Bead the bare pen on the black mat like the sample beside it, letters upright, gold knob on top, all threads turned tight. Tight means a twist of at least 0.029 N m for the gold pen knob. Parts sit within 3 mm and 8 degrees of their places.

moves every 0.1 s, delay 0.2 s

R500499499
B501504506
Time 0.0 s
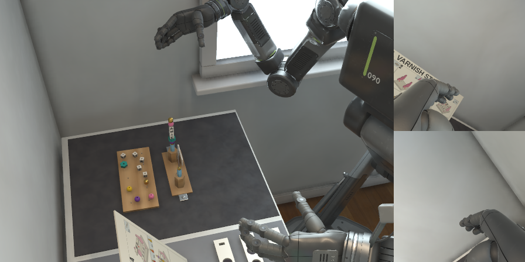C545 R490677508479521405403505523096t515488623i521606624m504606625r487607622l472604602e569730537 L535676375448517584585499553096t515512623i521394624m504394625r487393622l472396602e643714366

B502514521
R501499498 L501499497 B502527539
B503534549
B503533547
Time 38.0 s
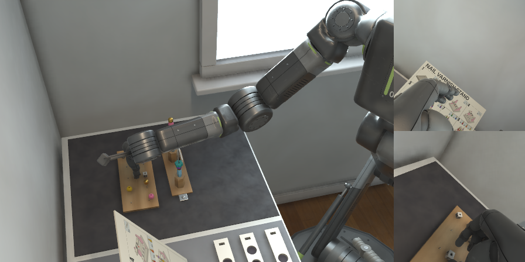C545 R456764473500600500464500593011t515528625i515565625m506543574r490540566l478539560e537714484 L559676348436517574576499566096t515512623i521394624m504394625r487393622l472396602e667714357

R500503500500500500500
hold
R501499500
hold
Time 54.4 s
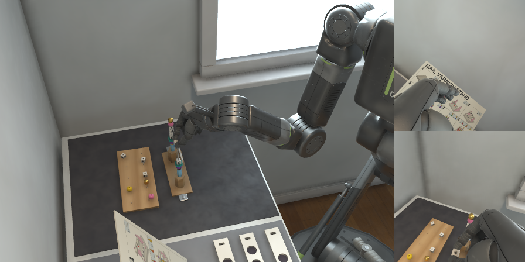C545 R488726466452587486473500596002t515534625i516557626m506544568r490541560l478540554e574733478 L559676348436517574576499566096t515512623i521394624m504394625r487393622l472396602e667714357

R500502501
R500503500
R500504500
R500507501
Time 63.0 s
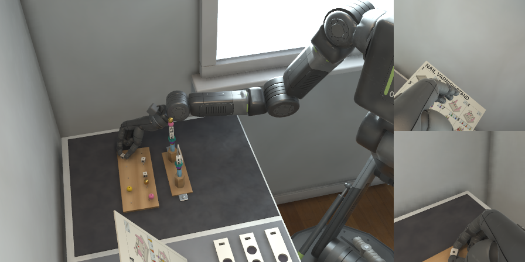C545 R446767493464574443415500553001t515535625i516559626m507543574r490540566l478539559e563729513 L559676349436517574575499566096t515512623i521394624m504394625r487393622l472396602e667714357

R500492499m500500497r500500497l501500497
R500484500m500500497r500500497l500500498
R501476500
R501468500
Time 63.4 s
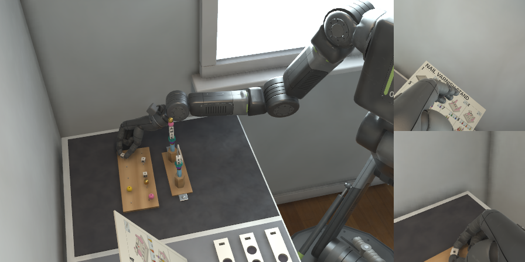C545 R446766493464574443415500553001t515535624i516559625m507543571r490540563l479540557e563729513 L559676349436517574575499566096t515512623i521394624m504394625r487393622l472396602e667714357

R501459499
R500451500e493494509
R500447500
R501446499500501500500
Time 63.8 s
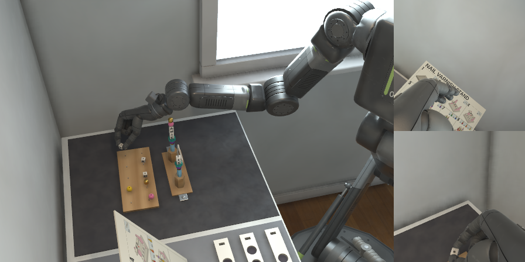C545 R446754493464574444416500554001t515535624i516559625m507543569r490540561l479540556e562728514 L559676349436517574576499566096t515512623i521394624m504394625r487393622l472396602e667714357

R506448496500505500500m500501499r500501499l500501499
R512451491500511500500t501504499
R525464481500515499500i501495499m500500498
R537476473500518499500t501505498i501495498r500501499l500500499
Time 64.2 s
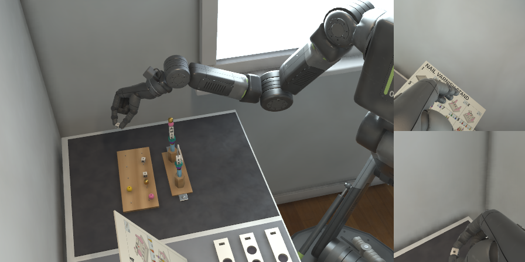C545 R446732493462574445417499556001t515535624i516559625m507544569r490540561l479540555e558726516 L559676349436517574576499566096t515512623i521394624m504394625r487393622l472396602e667713357

R545488468500520500500e525516461
R547496466500520500500t500505499e527514470
R548500466500519500500m500500499r499500499e522509485
R547500467499519500500e513505496
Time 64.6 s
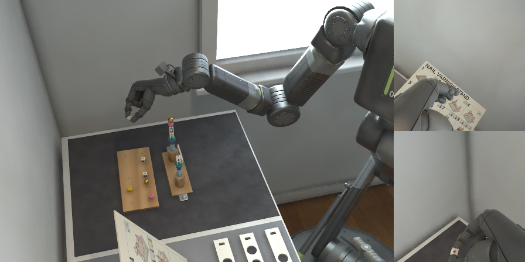C545 R459721484450574456434500575001t515535624i516558625m507544567r490542560l478541554e563731503 L559676349436517574576499566096t515512623i521394624m504394625r487393622l472396602e667713357

R542501470499517500500e507502495
R537502473500515499500e508502484
R529505478500512499500e511503479
R522508482500509499500
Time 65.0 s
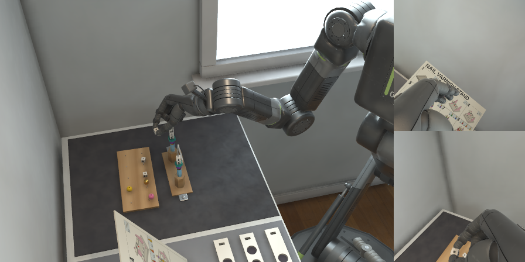C545 R478721471439574470456500590001t515535624i516558625m507544566r490542559l478541554e570734499 L559676348436517574576499566096t515512623i521394624m504394625r487393622l472396602e667714357

R513511489500505499500
R506511495500502500500
R502507499500501500500
hold
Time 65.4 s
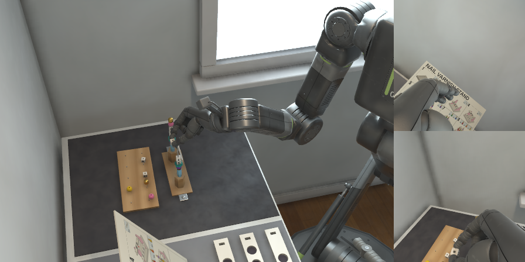C545 R487724464436574479469500595001t515535624i516558625m507544566r490542559l478541554e575735491 L559676348436517574575499566096t515512623i521394624m504394625r487393622l472396602e667714357

hold
R500500500
hold
Rt501506498
R500500501
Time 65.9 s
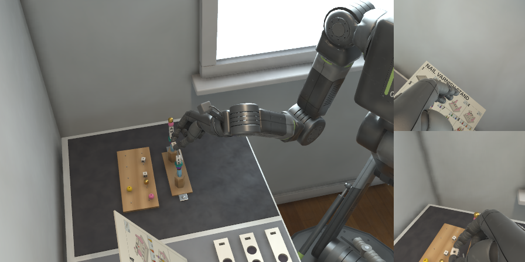C545 R488726464436574480470500595001t515535624i516558625m507544566r490542559l478541554e576735491 L559676348436517574575499566096t515512623i521394624m504394625r487393622l472396602e667713357

hold
R500500501
R500500501
hold
hold
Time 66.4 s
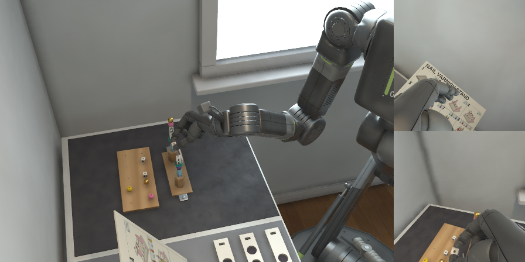C545 R488726464436574479470500595001t515536624i516559625m507544566r490542559l478541554e576735491 L559676348436517574575499566096t515512623i521394624m504394625r487393622l472396602e667714357

R502499503
R504499505500501500500
R505499506
R505499505500501500500
R503500504500501500500
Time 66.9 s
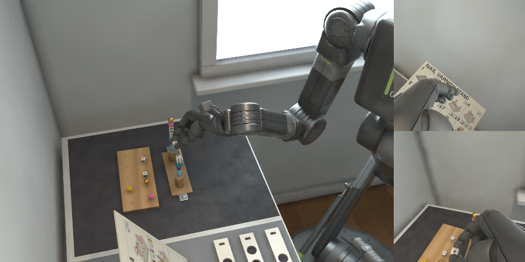C545 R488726465436574480471500596001t515536624i516559625m507544566r490542559l478541554e577735492 L559676348436517574576499566096t515512623i521394624m504394625r487393622l472396602e667714357

R502500502
R501501501
R500502500
R500503500
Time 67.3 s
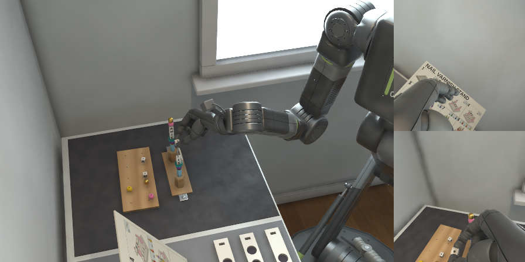C545 R490726467436574481472500596001t515536624i516559625m507544566r490542559l478541554e578735493 L559676348436517574575499566096t515512623i521394624m504394625r487393622l472396602e667714357

R500505500
R500508500
R500511501
R501515501e506501508
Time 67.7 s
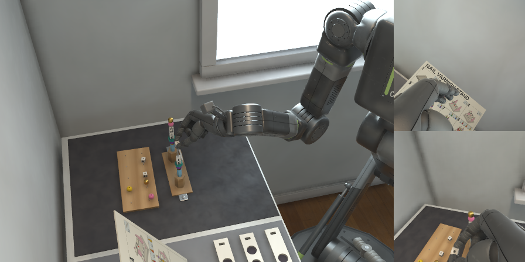C545 R490728467436574481471500596001t515536624i516559625m507544566r490542559l478541554e579735493 L559676348436517574575499566096t515512623i521394624m504394625r487393622l472396602e667714357

R501519501e502500514
R500518500e499499516
R500514500e498499513
R500508500
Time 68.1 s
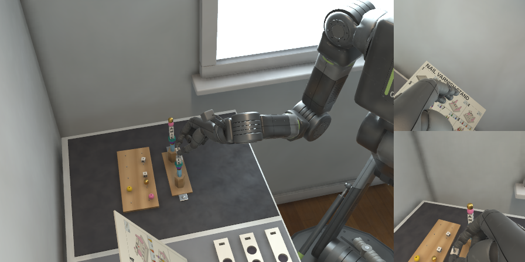C545 R490735467436574481472500596001t515536624i516559625m507544566r490542559l478541554e581736496 L559676348436517574575499566096t515512623i521394624m504394625r487393622l472396602e667714357

hold
hold
Rt502505499
hold
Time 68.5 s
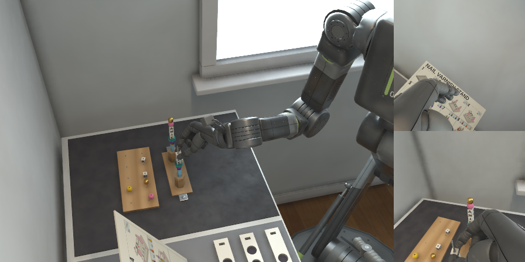C545 R490738467436574481471500596001t515536624i516559625m507544566r490542559l478541554e581736500 L559676348436517574575499566096t515512623i521394624m504394625r487393622l472396602e667714357

Rt500503499i500498499
Rt499500500i500501500
Rt499499500
Rt500498500i500501500
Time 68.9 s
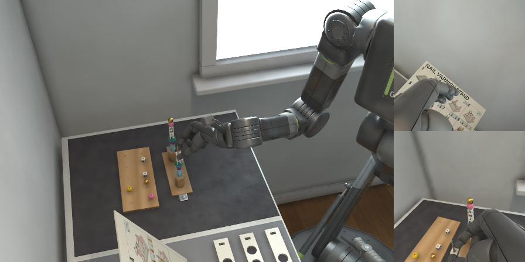C545 R490738467436574481471500596001t516535624i516559625m507544566r490542559l478541554e581736500 L559676348436517574575499566096t515512623i521394624m504394625r487393622l472396602e667714357

Rt500498500i500502500
Rt500497500i500503500
Rt500496500i500503500m500500502r500500502l500500501
Rt500496500i499503500m500499503r500499504l500500502
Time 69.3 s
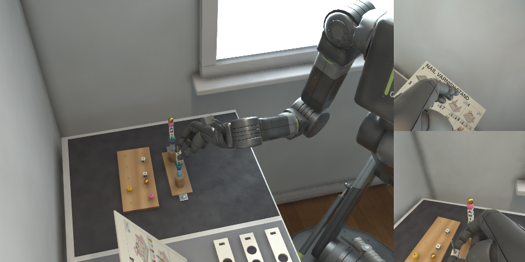C545 R490738467436574481471500596005t515533624i516561625m507544566r490542559l478541554e581736500 L559676348436517574575499566096t515512623i521394624m504394625r487393622l472396602e667714357

Rm500498504r500499505
Rm500499504r500499503l500500502
Rr500500502
R500499501m499500502r500500502l501500502
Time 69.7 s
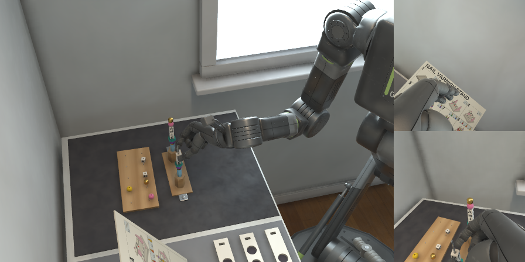C545 R490738467436574481471500596010t515529624i515565625m507542570r490540564l478541556e581736500 L559676348436517574575499566096t515512623i521394624m504394625r487393622l472396602e667714357

R500494501m499501502
R500486501
R499476501500499500500l500499501
R497469502500498500500m500501501
R493469506500493500500e482496506
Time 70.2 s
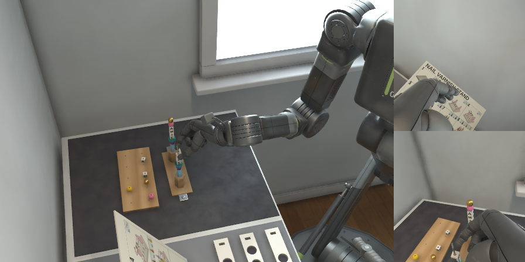C545 R490735467436574481471500596010t515529624i515565625m506543573r490540566l478540558e580736499 L559676348436517574575499566096t515512623i521394624m504394625r487393622l472396602e667714357

R488477511500488500500e485495520
R485486514500483500500l501500501
R483492516500481500500
R483496516500481500500
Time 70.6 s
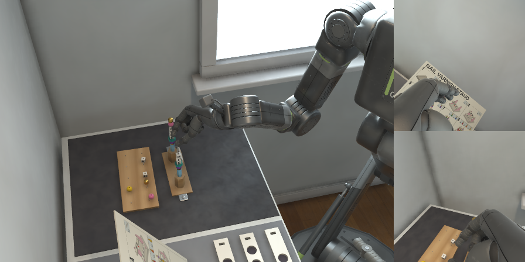C545 R487724469438574475463500593011t515529624i515565625m506543574r490540566l478539559e574734501 L559676348436517574576499566096t515512623i521394624m504394625r487393622l472396602e667714357

R482498516500482500500
R482499516500481500500e497488538
R482499516500481501500e496485538
R481499516500481501500e496484537
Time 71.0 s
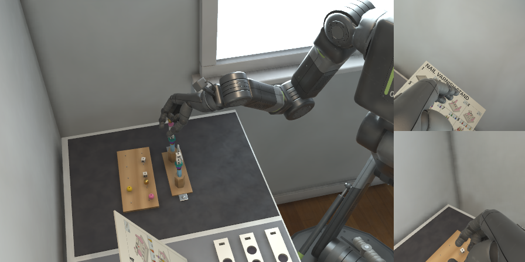C545 R480722475447575459439500579011t515529624i515565625m506543574r490540566l479539560e572731515 L559676349436517574576499566096t515512623i521394624m504394625r487393622l472396602e667714357

R482500515500481500500e495483534
R481500515500481500500e493480533
R482501515500482500500
R482503514500482500500
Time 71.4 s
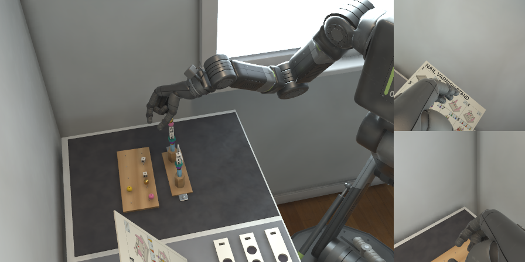C545 R473722481460575447420500560011t515529624i515565625m506543574r490540566l479539560e570725530 L559676349436517574576499566096t515512623i521394624m504394625r487393622l472396602e667714357

R483507513499481500500
R485510511499481500500
R487514509500481500500
R490518507500482500500
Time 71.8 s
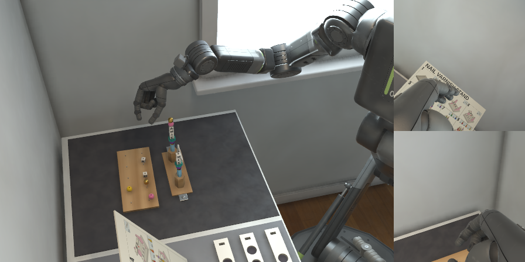C545 R465724486476575438407500536011t515529624i515565625m506543574r490540566l479539560e566716542 L559676349436517574575499566096t515512623i521394624m504394625r487393622l472396602e667713357

R493521504500483500500
R496527502500486500500
R498536500500492501500
R500544499500496501500
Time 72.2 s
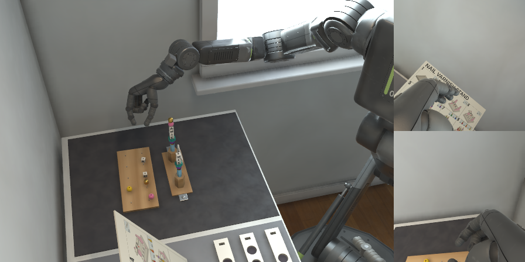C545 R461732490493575434401500511011t515529624i515565625m506543574r490540566l479539560e561708548 L559676349436517574575499566096t515512623i521394624m504394625r487393622l472396602e667713357

R501546499
R501541499
R502535499
R501526499
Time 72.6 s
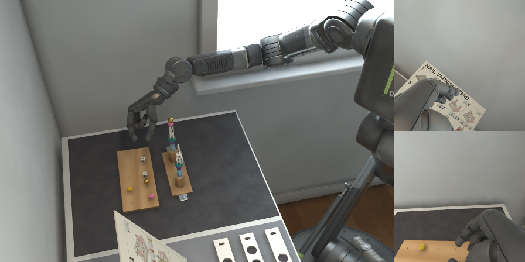C545 R461749490498574433400500502011t515529624i515565625m506543574r490540566l479539560e561711544 L559676349436517574575499566096t515512623i521394624m504394625r487393622l472396602e667713357

R501519499
R501510499
R501504499
hold
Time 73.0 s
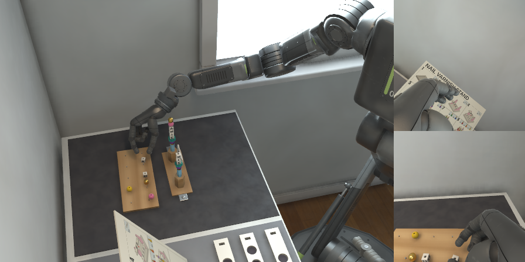C545 R461761490498574433400500502011t515529624i515565625m506543574r490540566l479539560e561715540 L559676349436518574575499566096t515512623i521394624m504394625r487393622l472396602e667713357

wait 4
R501498499
hold
hold
hold
R500499498
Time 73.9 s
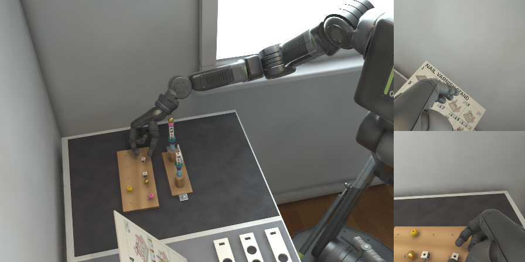C545 R461762490498574433400500502011t515529624i515565625m506543574r490540566l479539560e561716539 L559676349436517574576499566096t515512623i521394624m504394625r487393622l472396602e667713357

R499501497500500499500
R499506498
R500510499
R501510499
R501508499
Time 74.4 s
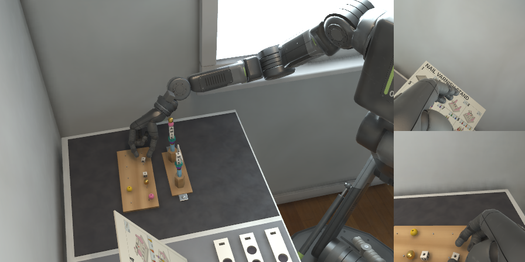C545 R460764489499574433400501502011t515529624i515565625m506543574r490540566l479539560e561716538 L559676349436517574575499566096t515512623i521394624m504394625r487393622l472396602e667713357

hold
hold
hold
Rt500505500i500496500
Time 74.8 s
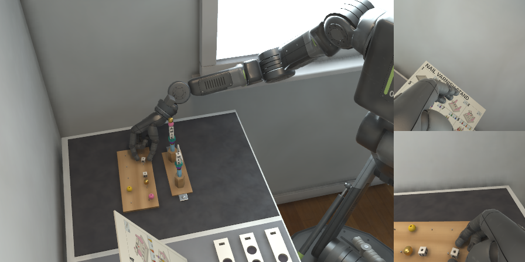C545 R461767489499574433400501502011t515529624i515565625m506543574r490540566l479539560e561717536 L559676349436517574575499566096t515512623i521394624m504394625r487393622l472396602e667713357

hold
Rt500505500i501496500
Rt500504500i501496500
Rt499504500i500496500
Rt500504500i500496500
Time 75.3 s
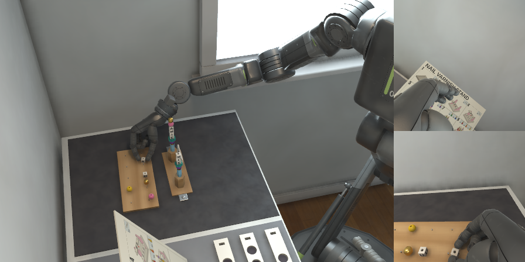C545 R461767489499574433400501502003t515534624i516561625m506544574r490540566l479539560e561717536 L559676349436517574575499566096t515512623i521394624m504394625r487393622l472396602e667713357

Rt500503499i500497499
Rt501505498i501495498m500500497r500500497l500500498
R500496500
R500489500t501507498i501494498m500500497r500500497l501500497
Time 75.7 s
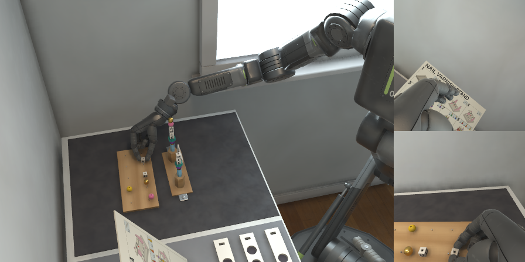C545 R461767489499574433400501502001t515535625i516559626m506544574r490540566l479539560e561717537 L559676349436517574575499566096t515512623i521394624m504394625r487393622l472396602e667713357

R500480499m500500497r500500497
R501472499m500500497l500500498
R501464500m500500497r500501497l500500498e499487517
R501456500e498484519
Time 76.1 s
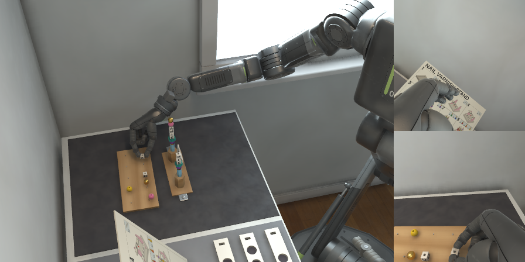C545 R460762489499575433400501502000t515536624i516559625m506544570r490540562l479540556e561716538 L559676349436517574576499566096t515512623i521394624m504394625r487393622l472396602e667713357

R501450499m500500498l500501498
R501447499
R501450499500503500500
R503459498500508500500
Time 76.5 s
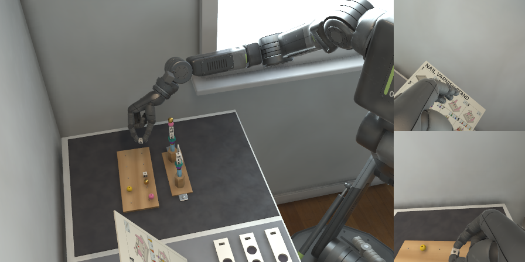C545 R461744489499575433400500503001t515536624i516559625m506544567r490541559l478540554e560710545 L559676349436517574576499566096t515512623i521394624m504394625r487393622l472396602e667714357

R506469495500513500500
R508475493500517500500
R511479490500519500500
R514483487500520500500
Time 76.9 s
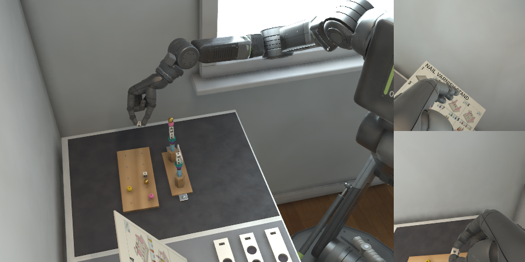C545 R462728488490575434401500516001t515536624i516559625m506544567r490541559l478541553e561707549 L559676349436517574576499566096t515512623i521394624m504394625r487393622l472396602e667714357

R517488485500520500500
R518492484500519500500
R518496483500519500500
R519498482500520500500
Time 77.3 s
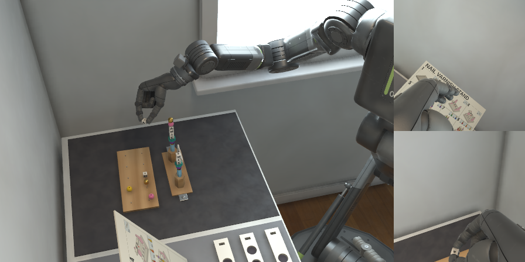C545 R467722484472575440410500543001t515536624i516559625m506544567r490541559l478541553e565714543 L559676349436517574575499566096t515512623i521394624m504394625r487393622l472396602e667714357

R519498482500520501500
R519499482500519501500
R518500482500519500500
R518500482501519500500
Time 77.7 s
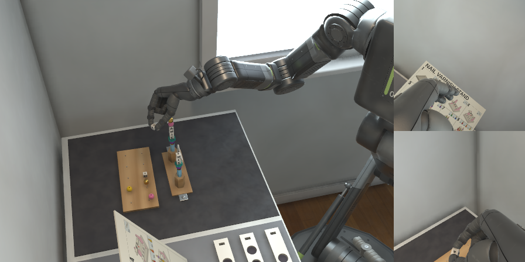C545 R474721477455574450425500567001t515536624i516559625m506544567r490541559l478541553e567723531 L559676349436517574575499566096t515512623i521394624m504394625r487393622l472396602e667714357

R518499482501519500500e496511463
R518500482500520500500e496509463
R517502483500519500500e500509459
R516505484500518500500e509510454
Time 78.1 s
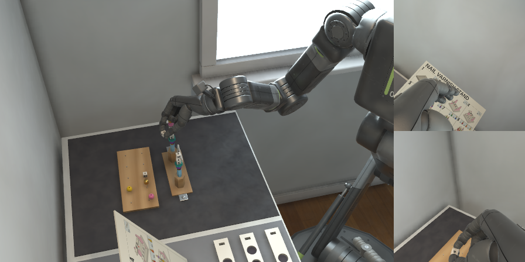C545 R481721470443574464446500584001t515536624i516559625m506544567r490541559l478541553e567730516 L559676348436517574575499566096t515512623i521394624m504394625r487393622l472396602e667714357

R513508487500514500500e512508462
R508510492500509500500e510504479
R503508497501504500500
R500504500
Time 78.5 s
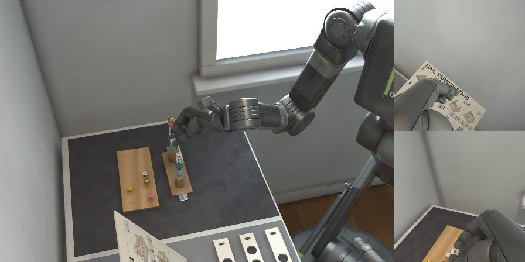C545 R487724464436574478467500595001t515536624i516559625m506544567r490541559l478541553e570733499 L559676348436517574575499566096t515512623i521394624m504394625r487393622l472396602e667714357

hold
R500500501
hold
hold
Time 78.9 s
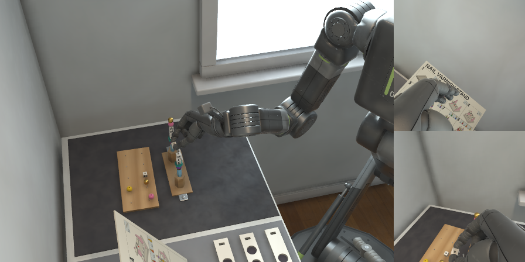C545 R488726464436574480469499595001t515536624i516559625m506544567r490541559l478541553e571734497 L559676348436517574575499566096t515512623i521394624m504394625r487393622l472396602e667714357

hold
R500500501
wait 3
R502500503500501500500
R504500505
R505500506500501500500
R504499505500501500500
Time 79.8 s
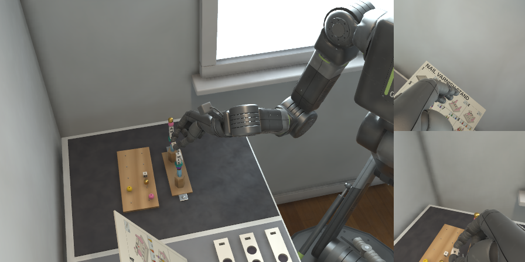C545 R488726465436574480470499595001t515536624i516559625m506544567r490541559l478541553e571734498 L559676348436517574575499566096t515512623i521394624m504394625r487393622l472396602e667714357

R503499504
R502500503
R501501501
R500502500
